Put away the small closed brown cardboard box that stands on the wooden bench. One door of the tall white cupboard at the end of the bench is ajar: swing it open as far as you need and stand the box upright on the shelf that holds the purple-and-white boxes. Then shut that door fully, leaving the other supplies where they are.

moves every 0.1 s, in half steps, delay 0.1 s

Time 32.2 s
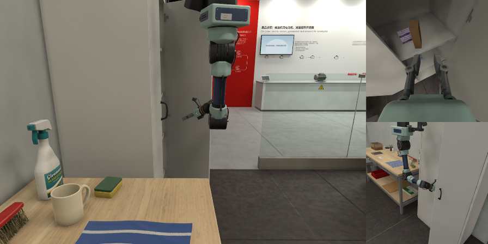C515 R508596650419545538542500591032e548577552

R592428509503502510492
R595426507503502512500
R593428507505500511491
R593428507505500509500
R596428509505500509494
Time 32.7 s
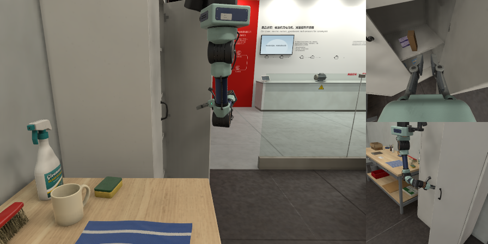C515 R532577652416536541544500590014e555576559

R594428509505500509500
R594428511503500512493
R589430524503500510500
R585436540505500509500
R572446562505498507500
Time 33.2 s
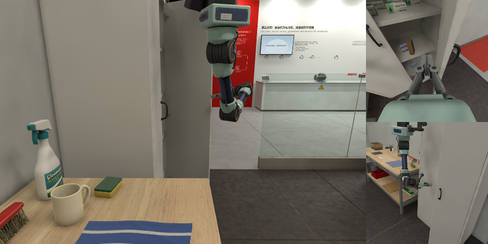C515 R558557656413526543544500590000e571567573

R553456576503498506500
R518466586502498504500
R483478582
R452490570500500502500
R437498550500498500500
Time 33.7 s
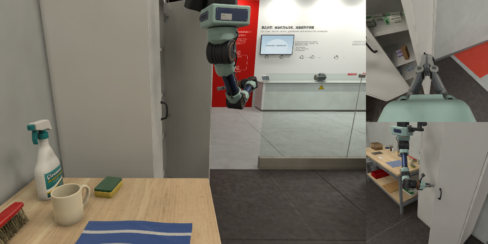C515 R565549674411521541542500591000e578555587

R430502520500496500500
R434500489500494500500
R439502457500494500500
R438500437500494500500
R431502423500492500500
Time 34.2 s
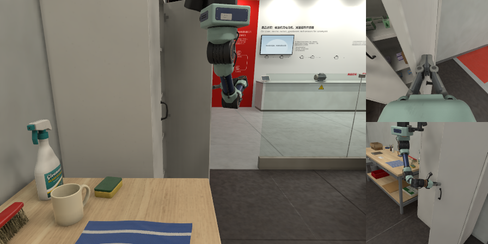C515 R550548676410521537538500593000e571558588

R429502424500492500500
R425500426500492502500
R421500427500492502500
R416500431500492502500
R414500439500492500500
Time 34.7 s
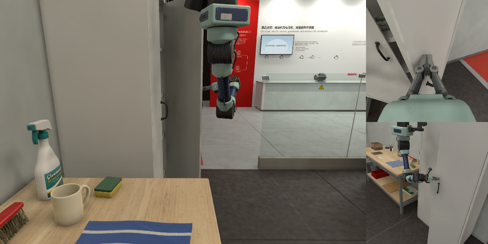C515 R529548655408521532532500595000e558571570

R411500446500492500500
R405500449500492502500
R402500455500492502500
R403500461500492502500
R400500467500492500500
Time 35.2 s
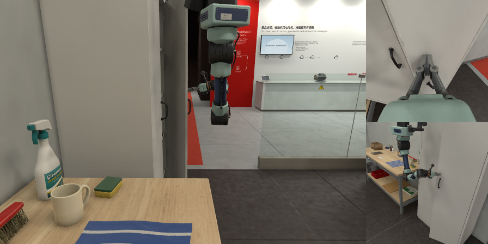C515 R507548642406521527527500596000e551575562

R402500471500492500500
R403500479500494500500
R412500484500494502500
R432502490
R453502495500498500500
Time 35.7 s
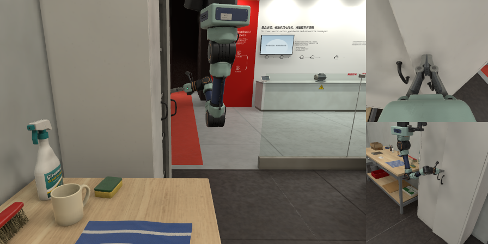C515 R482548635405521521522500598000e544576558

R468500500500498500500
R474500501
R480500500500498500500
R482500498
hold
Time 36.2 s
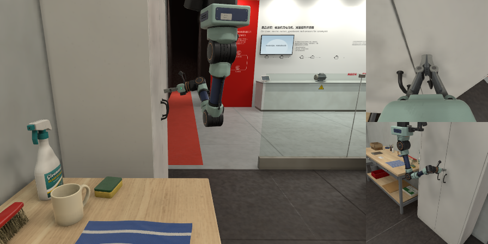C515 R473548634404521519520500598000e542576559

R496500500
hold
hold
R516500496500500500522
R537500492500500500540
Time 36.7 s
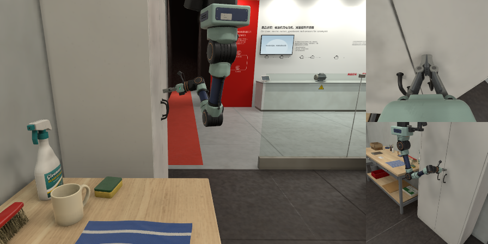C515 R472548634404521519519500598000e541576559

R563500487500500500540
R581500485500500500540
R594502481500500500540
R598500479500500500540
R592500479500498500528
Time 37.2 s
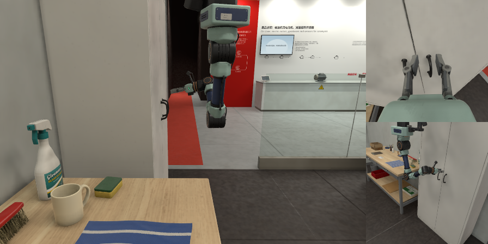C515 R489548631404521520520500598048e546577555

R583500482500498500518
R565500488
R541502491
R520500496
hold
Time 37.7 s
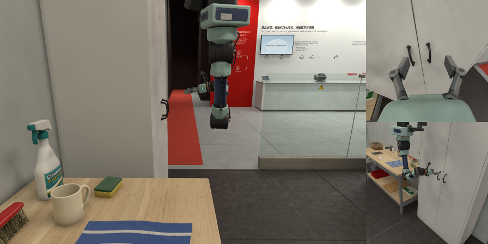C515 R508548627404521519520500598080e550577553

hold
hold
hold
hold
hold
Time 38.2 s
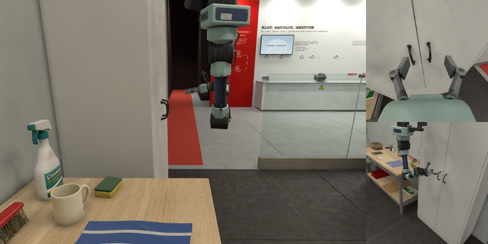C515 R508548627404521519519500598080e550577553

hold
hold
hold
hold
hold
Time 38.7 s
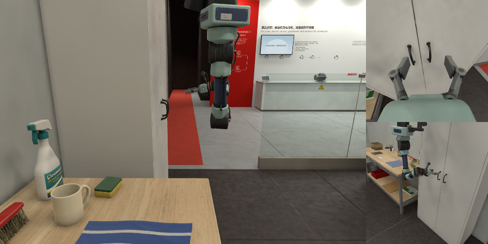C515 R508548627404521519519500598080e550577553

done
